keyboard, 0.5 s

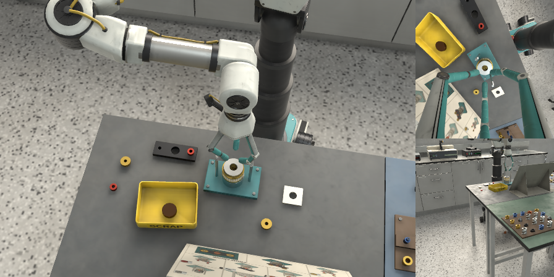R 57 1126 582, 0 100 -1, 94 0 34, 30, tips 0 -21 199, 18 11 199, -18 11 199. Base. Camera 2065, -1 87 49, 100 1 0

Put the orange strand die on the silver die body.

> a2 w1 B -30 22 0.0
